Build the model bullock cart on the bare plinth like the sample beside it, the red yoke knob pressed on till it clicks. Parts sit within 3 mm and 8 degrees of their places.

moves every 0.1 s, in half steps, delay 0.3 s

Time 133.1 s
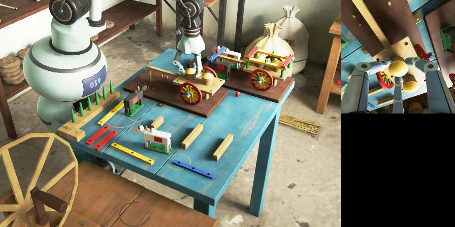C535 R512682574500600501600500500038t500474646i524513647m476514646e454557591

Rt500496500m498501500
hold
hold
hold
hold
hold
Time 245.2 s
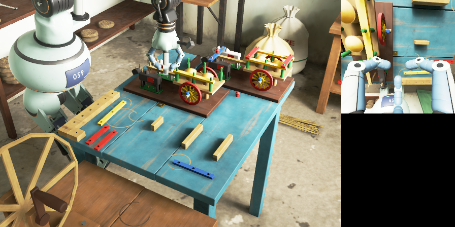C535 R484669553497600498410497457035t500474633i523513633m478513632e427556597

R401532481502558500500
R408550482502554500500
R420568483500546500500
R431580485500540500500
R446578488500532500500
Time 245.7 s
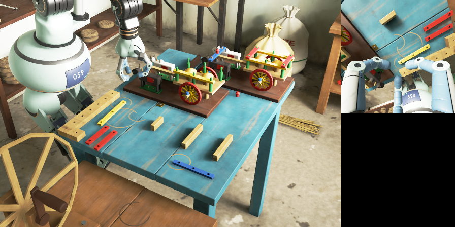C535 R456675548499600499401500513035t500474633i523513633m478513632e417552596

R455568492500524500500
R472544496500514500500
R485524497500508500500
R494510499
R498504500500502500500
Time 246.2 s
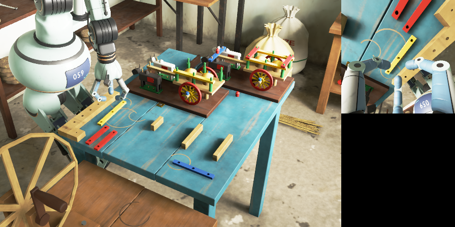C535 R440694545500600500410500543035t500474633i523513633m478513632e419558585

hold
hold
hold
R500516500
R500532500
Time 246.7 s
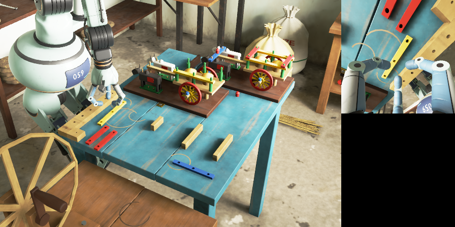C535 R439696544500600500411500546035t500474633i523513633m478513632e419559584

R500540500500502500500
R500536500
R498532500
R500526500498500500500
R500524500
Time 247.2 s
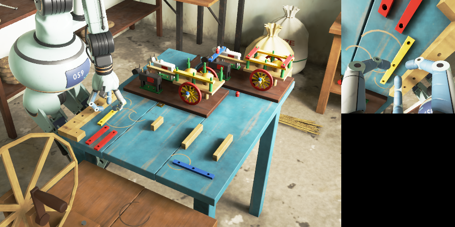C535 R439704544500600501411500546035t500474633i523513633m478513632e422563579

R500522500
hold
hold
R500502502
hold
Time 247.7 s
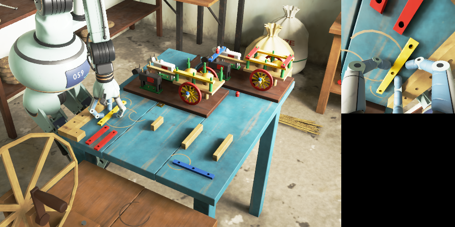C535 R439709544500600500411500546035t500474633i522513632m478513632e424567576

Rt500505500i496498500m504498500
hold
Ri496498500
Rt500503500i496498500m504498500
Rt500503500i496498500m504498500
Rt500503500i496498500
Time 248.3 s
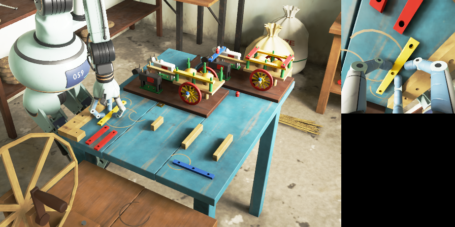C535 R439709545500600500411500546027t500479632i519511632m482511632e425567576

Rt500498500i496498500m499500500
Rt500499500i500499500m500499500
Rt500502499i498498499m502498499
Rt500505498i497497497m506496497
Ri496497497
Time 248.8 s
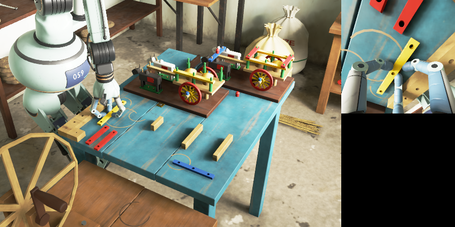C535 R439709545500600500411500546022t500479632i515509632m484510632e424567576

Rt500505498i495496497m505496497
Rt500506498m503496498
Ri497497498
Rt500505498i498496499
R500498500
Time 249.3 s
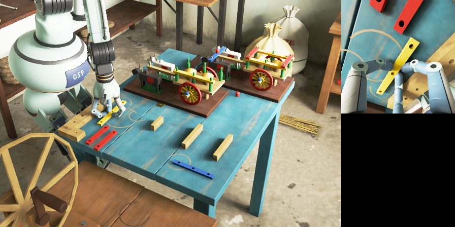C535 R439709545500600500411500546017t500480632i512508631m488509631e425567576

R502484500
R507466503500496500500
R520448508500488500500
R536432513500482500500t500505497i499495498m501495498
R544420515502478500500
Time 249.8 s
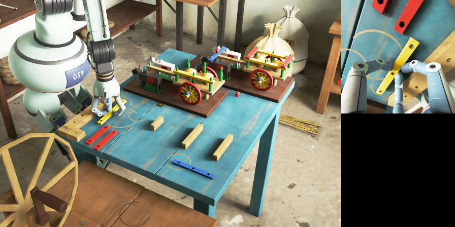C535 R440706545500600500411500545016t500481633i512509632m488509631e423565578

R551412517502476500500
R553414519500474500500
R560418521500470500500
R567434524502466500500i497497497m503497498
R571450525502464500500
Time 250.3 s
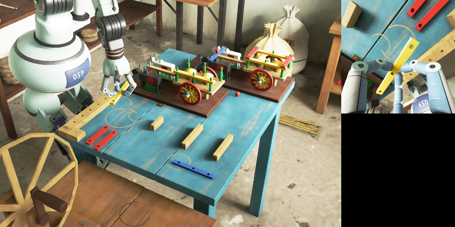C535 R452684549500600499403500526016t500480632i512508632m488508631e419554593

R573466525500464500500
R574480527500464500500
R574492527502464500500
R571498525502464500500
R571500525500464500500
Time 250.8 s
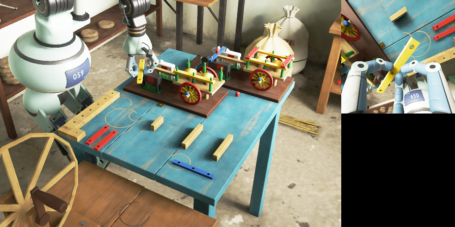C535 R471671556500600499400500492015t500481632i511509631m489509631e421552599

R572500527500464498500
R573500525500464498500
R573500525502464498500
R574502527502464500500
R572502527500464500500
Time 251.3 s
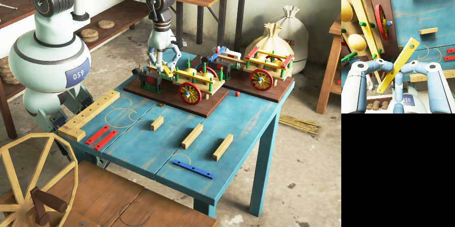C535 R491671563500600500409500459015t500481632i511509631m489509631e431558599

R574500527500464498500
R573500525500464498500
R573500525500464498500
R571500525500464498500
R563500525500468500500
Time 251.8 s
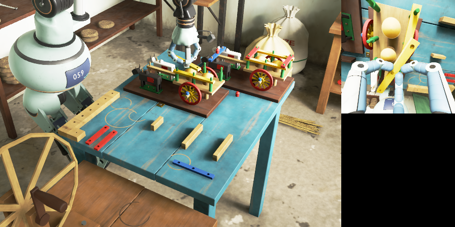C535 R511671570500600500428500430015t500481632i511509631m489509631e442566600

R551500519500474500500
R534500513502484498500
R517500504502492498500
R506500501
R502500502500498500500
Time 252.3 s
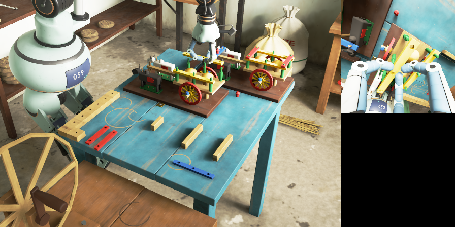C535 R526671575500600500449500414015t500481632i511509631m489509631e451574602

hold
hold
hold
R500506500495502503500
R500512498492504508500
R500516500492502510500
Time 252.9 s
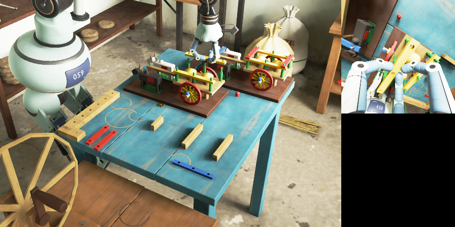C535 R527671575500600500450500413015t500481632i511509631m489509631e451575602

R500516500494502508500
R498516500
R498516500498500502500
R500516500
R500516500
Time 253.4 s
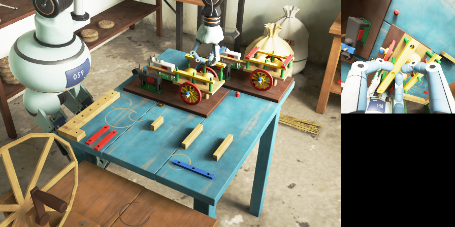C535 R527675575494600495449492415015t500481632i511509631m489509631e454578603

R500516500
R500516500500502500500
hold
hold
R500500500
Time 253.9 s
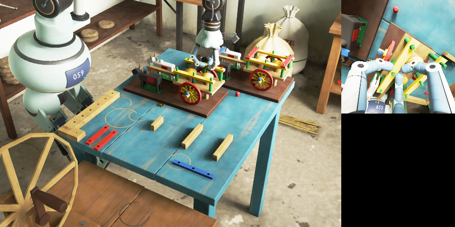C535 R526679575493600494449492415015t500481632i511509631m489509631e456580602

hold
Rt500504498i499497499
Rt500501500i500499500m501499500
Rt500499500i501501500m499501500
Rt500497500i503502500m497502500
Rt500495500i505503500m495503500
Rt500492500i510504501m490504501
Rt500496500
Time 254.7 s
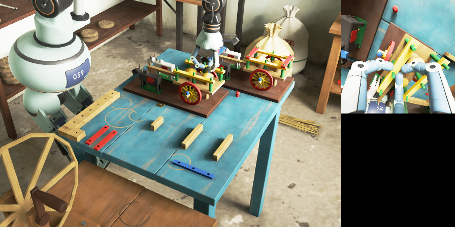C535 R526680575493600494448492415017t500480632i511509631m489509631e456581602

Ri506501501
Rt500501500i503500501m497500501
hold
hold
hold
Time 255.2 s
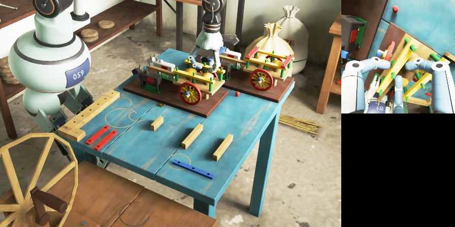C535 R526680575493600494448492415035t500474632i521513632m479513632e456581602

R500498500
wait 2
R500498500
R500494500
R500482500
R500468500
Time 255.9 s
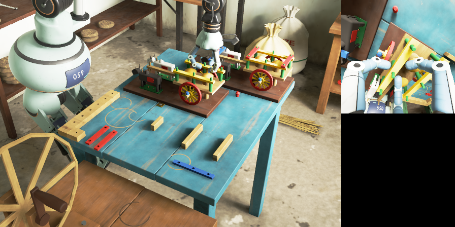C535 R526679575493600494448492415035t500474632i522513632m478513633e456580602

R500456500
R500448500
R500452500
R500462500
R500478500
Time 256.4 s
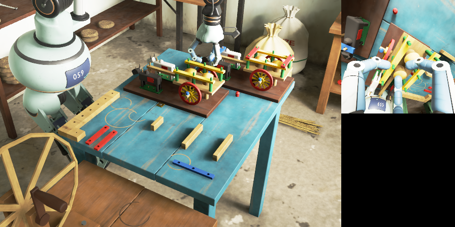C535 R526670575493600494448492415035t500474632i522513632m478513633e453577603

hold
R500500500
hold
B501499500
B506495500
B516487500
B525479500
